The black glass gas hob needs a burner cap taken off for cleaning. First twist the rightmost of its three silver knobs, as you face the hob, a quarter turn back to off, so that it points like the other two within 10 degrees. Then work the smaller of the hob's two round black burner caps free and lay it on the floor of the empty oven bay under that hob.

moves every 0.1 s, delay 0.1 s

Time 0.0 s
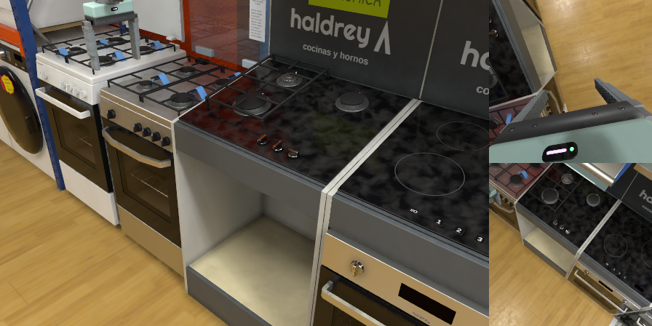C532 R418596530500600500431500427110e423530584

hold
R500500500
R501502500500501499500
R501505500500503499500
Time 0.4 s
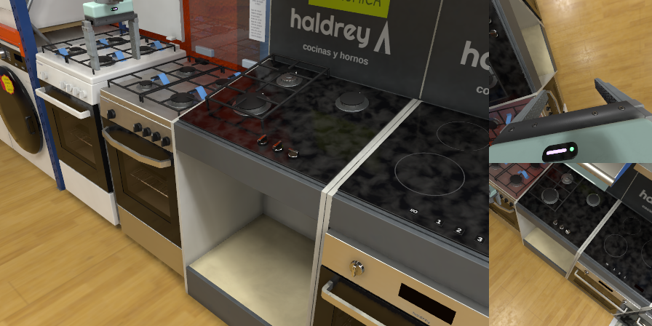C532 R419597530501600500431500428110e423530584

R502508501501504498500
R504512501501505496500
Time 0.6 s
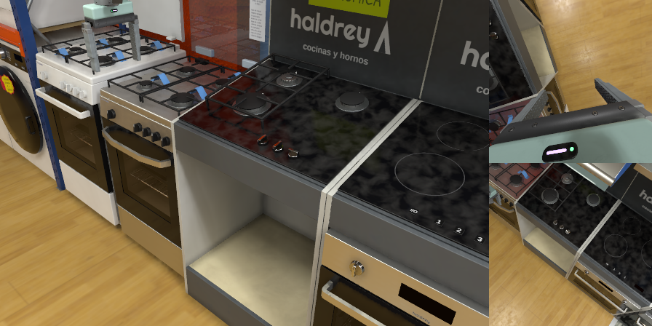C532 R419598530502600500429501430110e422531583

R503515501501508496500
R503518501501510495500e497517501
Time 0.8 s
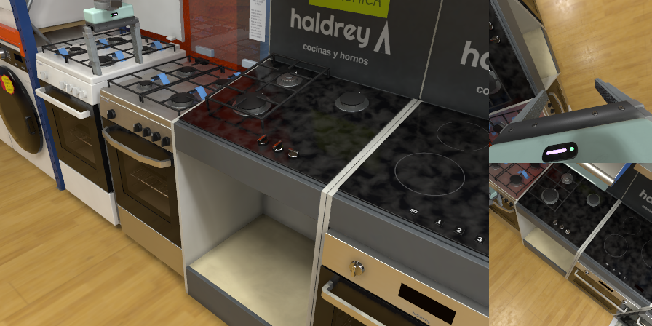C532 R420602530505600501424505435110e421533583

R504520501501511495500e497519500
R504522502501512494500e496522502
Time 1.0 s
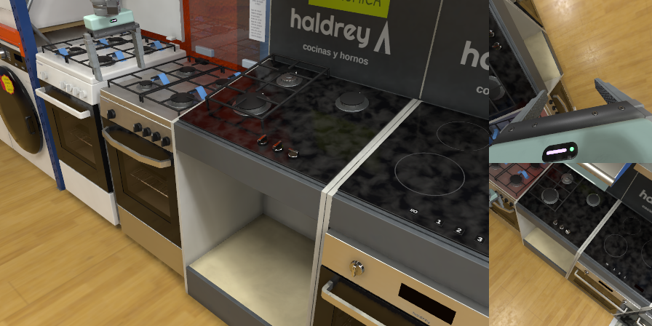C532 R420605530509600501420508440110e420537583

R503523502501513494500e495523505
R502523501500514494500e494524504
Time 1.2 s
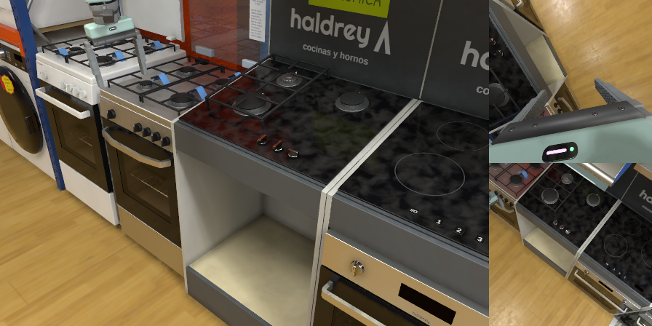C532 R421611531513599501415512448110e419542583

R500523500500516494500
R499523500500517495500
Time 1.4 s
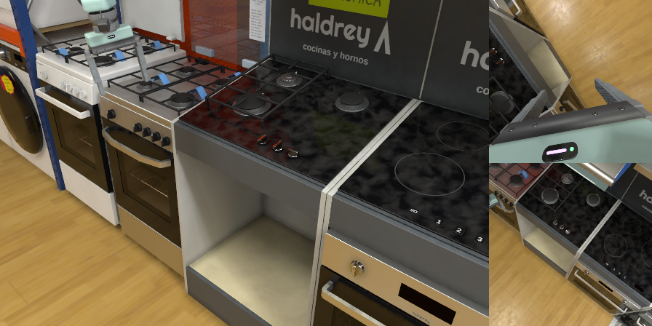C532 R421616531518598499410517461110e417546584

R496523502500517495500
R495520501499517495500
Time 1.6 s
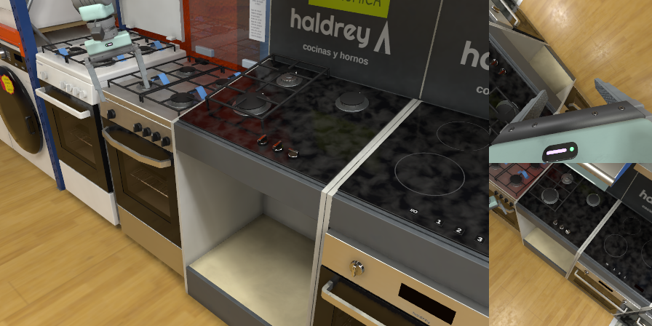C532 R421620531521598498407519469110e415550586

R493518501499517495500
R492515501498517496500
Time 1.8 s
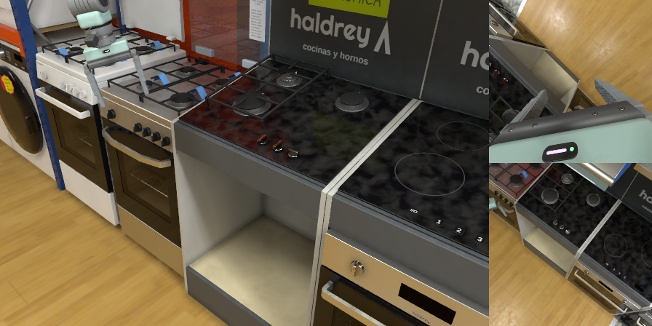C532 R419624531524597495404522481110e413553589

R492511501497516497500e478540517
R493507501497515498500e472541518
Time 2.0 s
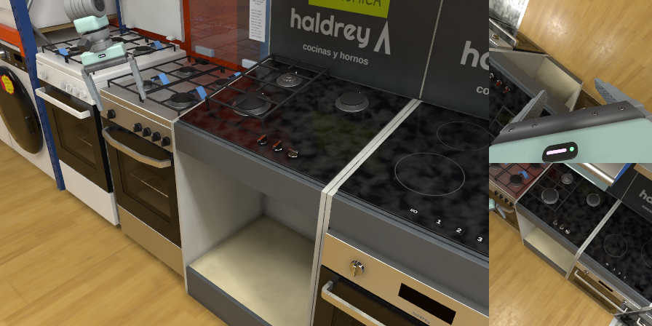C532 R418628532526596492404525492110e412558591

R489498498495515499500e467533520
R492492499495514499500e470521521
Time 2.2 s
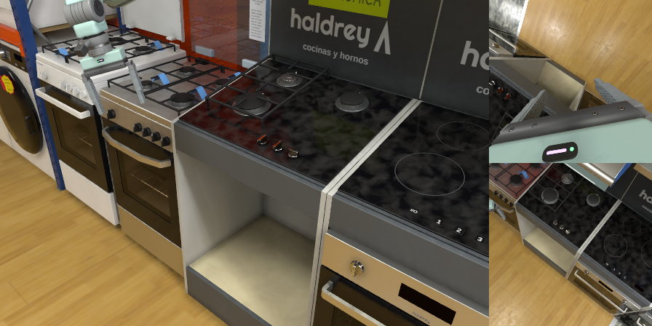C532 R416628532526596486403526501110e406566595

R497492503496511499500e476512520
R501492504497509499500e481507518
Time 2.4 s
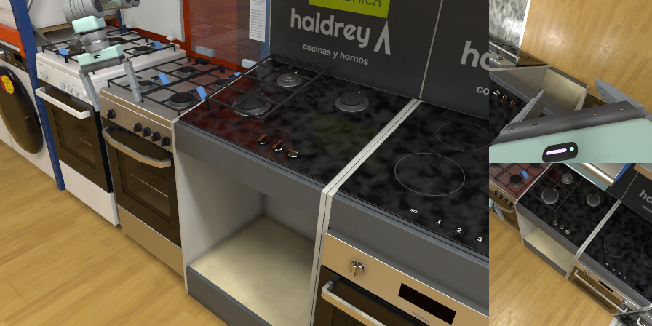C532 R415626532525595481404527509110e401568599

R505491507497507499500e483504517
R509489510497505499500e483500516
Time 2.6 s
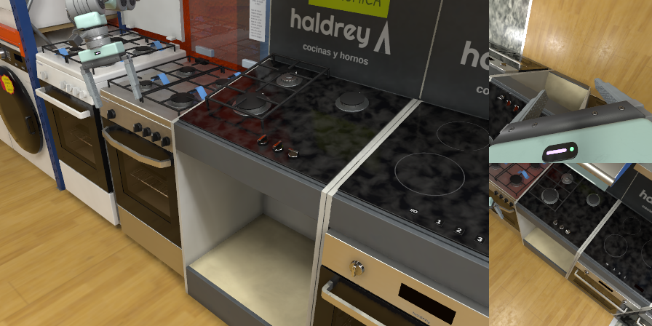C532 R416624534524594477405528514110e398569603

R512488512e484497514
R516487514e485494512
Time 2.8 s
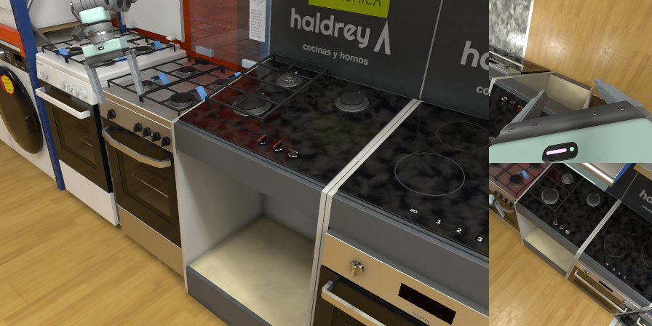C532 R419621537524594475405528515110e394568606

R520489518e486492511
R522491522501499500500e488490510
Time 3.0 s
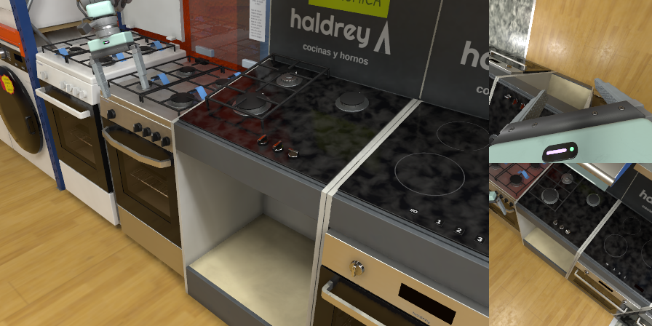C532 R422619540524594475405528515110e391567608

R523491524501497500500e490489508
R524493526502496501500e492487506
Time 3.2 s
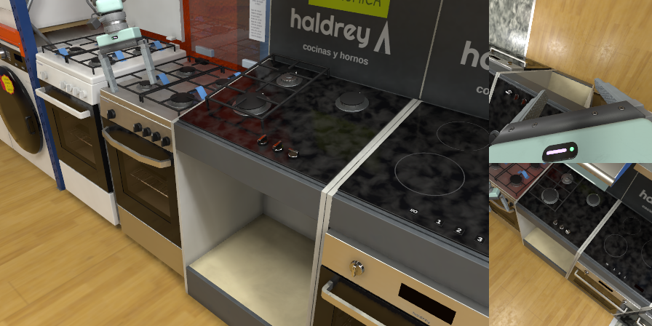C532 R427617545524594476405527513110e389565611

R523496529504496501500e494487505
R522498531504496501500e495487504
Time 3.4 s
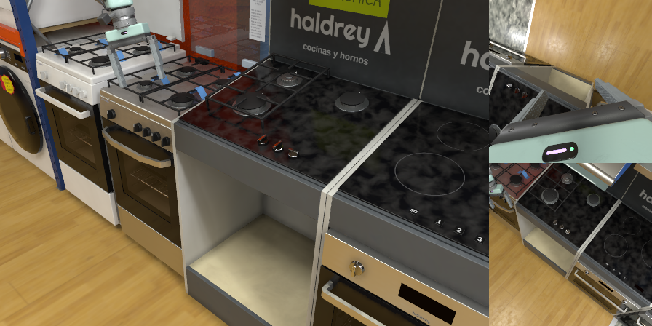C532 R432616551523595479404526511110e388562612

R519500532505496502500e497488503
R516502531505497502500e499489501
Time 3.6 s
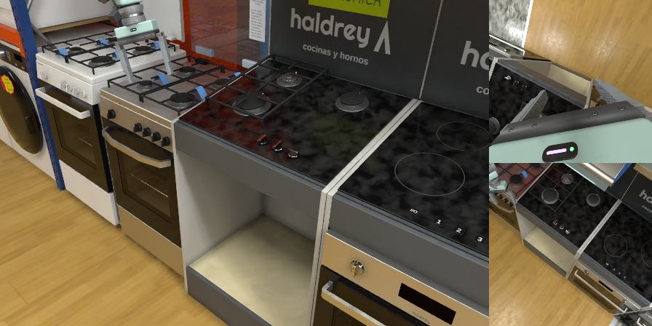C532 R436616558522596482403524509110e387559613

R514501528505497502500e499489501
R511502527505497502500e500490500
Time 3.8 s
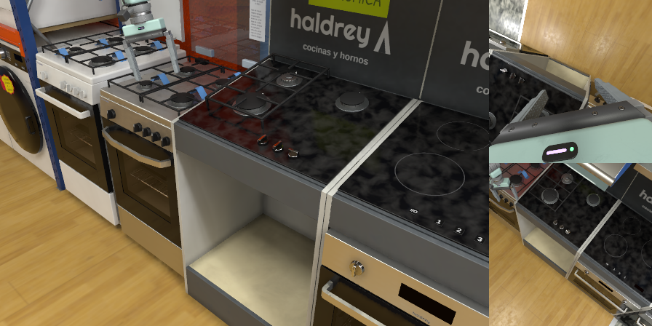C532 R439617564521597485403522508110e387557613

R509502524504497502500e501491499
R507502521504497502500e501493500
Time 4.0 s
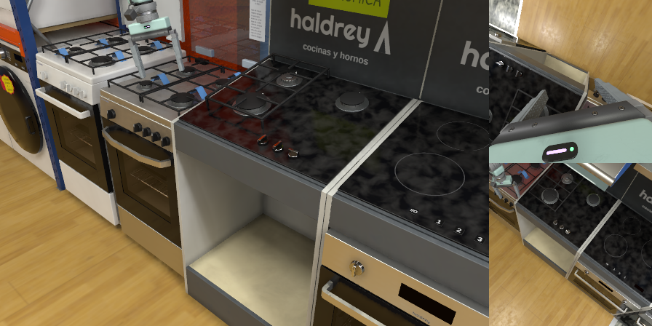C532 R442617569519597488402520507110e387555614

R505502517503498502500e501494500
R503502512503499501500e500496500
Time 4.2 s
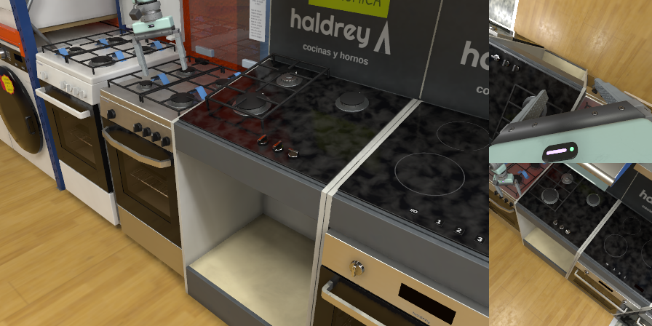C532 R443617573518598491402519505110e387554614

R500502507
hold
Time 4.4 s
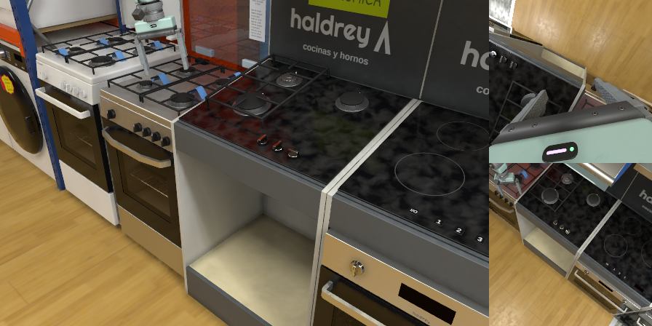C532 R443618575518598492402518506110e387553614

R500500501
hold
hold
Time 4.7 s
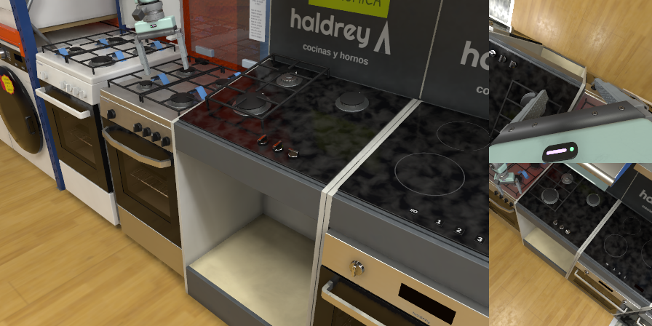C532 R443618575518598492402518506110e387553614

R500501500
R500504500e501503499
R500511500e501510499
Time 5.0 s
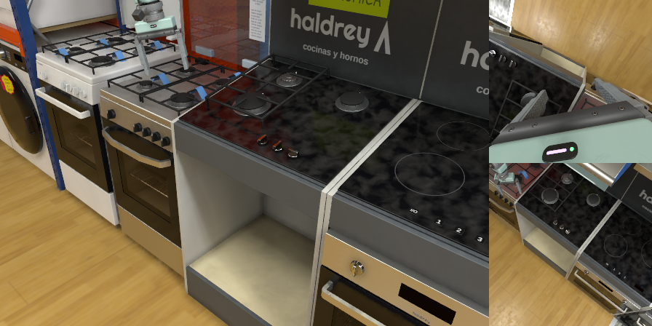C532 R443619575518598493402518506110e387554614

R500519500e501518500
R500525500e501522501
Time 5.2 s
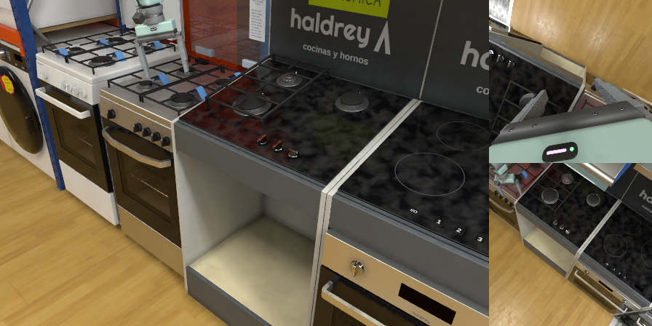C532 R443624575518598493402518506110e387557614

R500522500e501520500
R500518500e500518500
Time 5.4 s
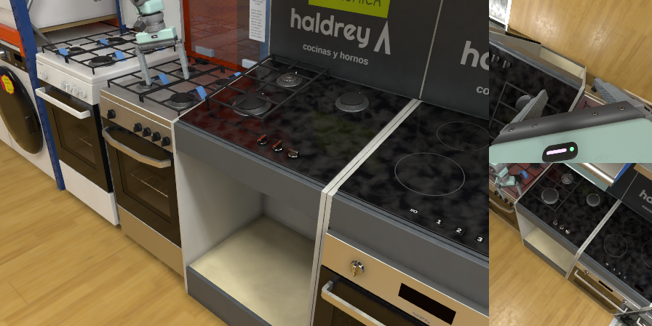C532 R443628575518598493402518506110e387562614

R501517500e500518499
R501519500e501520499
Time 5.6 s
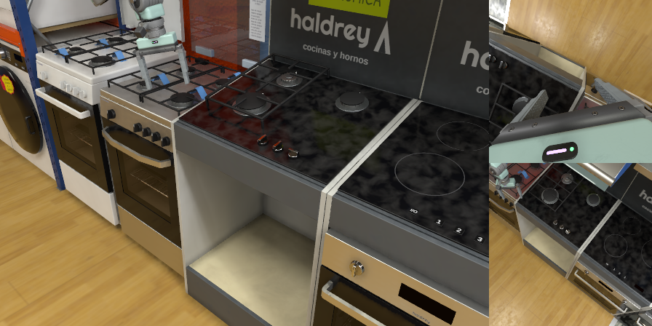C532 R443631575518598493402518506110e387565614

R500519500e501520499
R500518499e500519500
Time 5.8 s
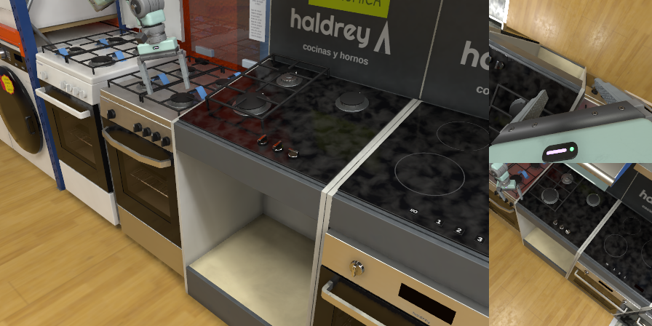C532 R443636575518598493402518506110e387570614

R500517500e500518499
R500512500e500516498
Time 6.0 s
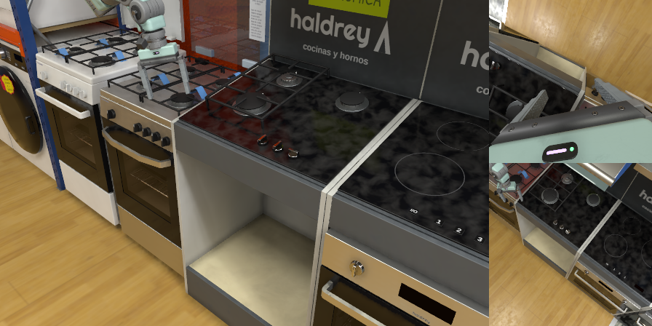C532 R443639575518598493402518506110e387574614

Re499509498
hold
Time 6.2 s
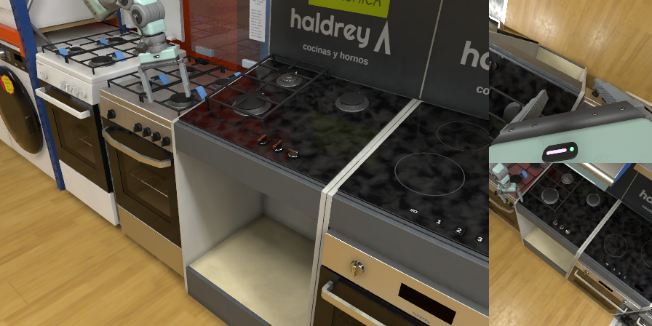C532 R443640575518598492402518506110e387576614

hold
R500502501
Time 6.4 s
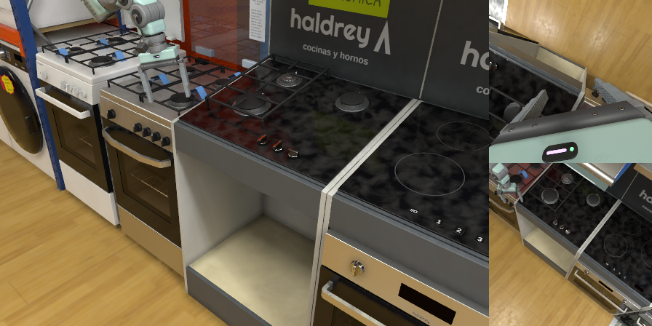C532 R443640575518598492402518506110e387576614

hold
hold
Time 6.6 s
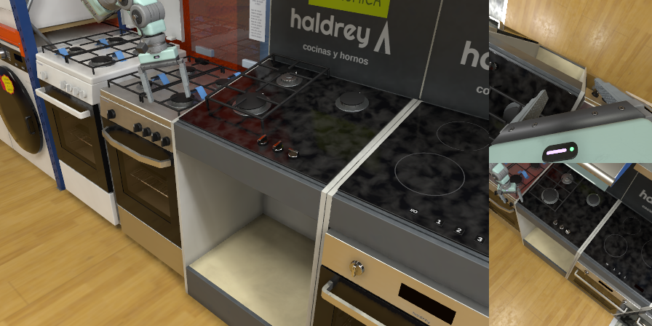C532 R443640575518598493402518506110e387576614

B500498502
B501494506
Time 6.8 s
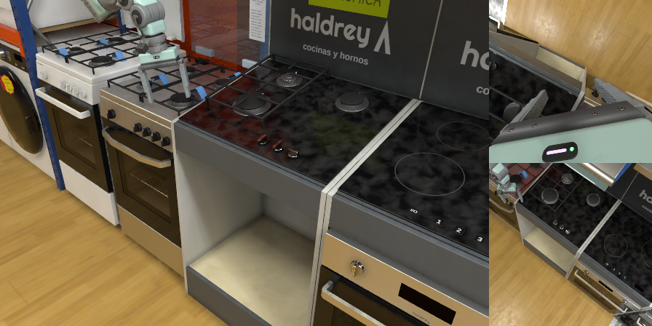C532 R443640575518598493402518505110e387576614

B503488511
B505481517
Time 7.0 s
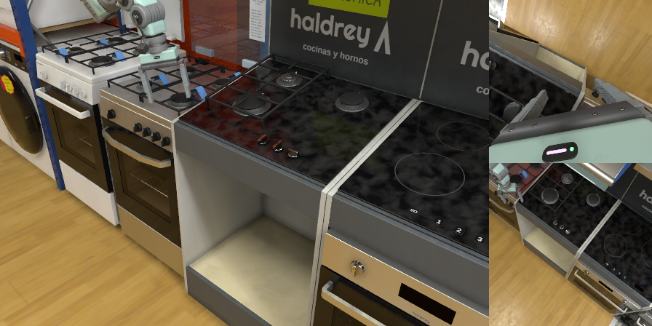C532 R444641573518598493402518503110e387576611

B506475523
B507470528
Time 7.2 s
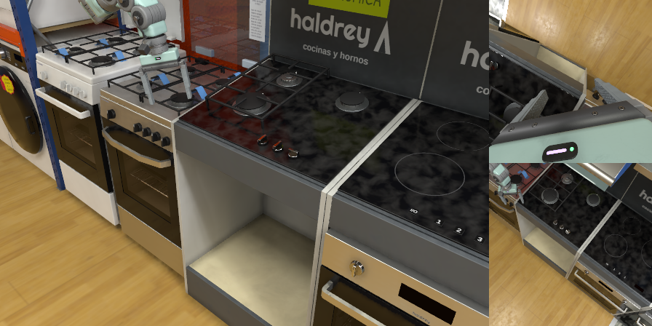C532 R445641570518598494402518499110e387576607

B508466533
B510461537
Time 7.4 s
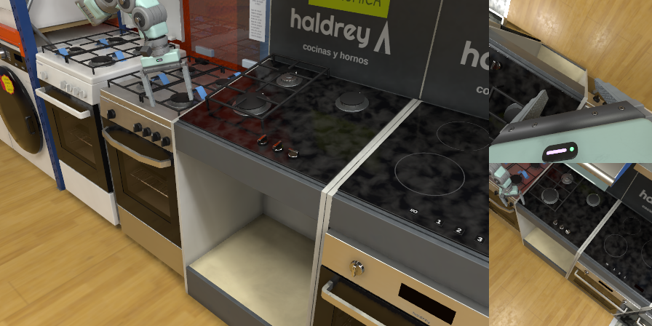C532 R448641566519598495402518494110e388576600

B511456542
B513451546
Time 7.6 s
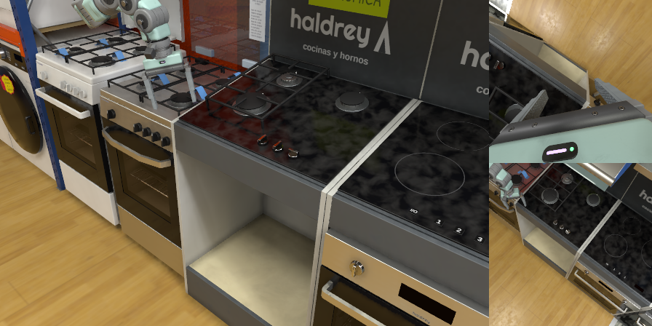C532 R450641562519598495402518489110e389576591

B514447550
B515443554
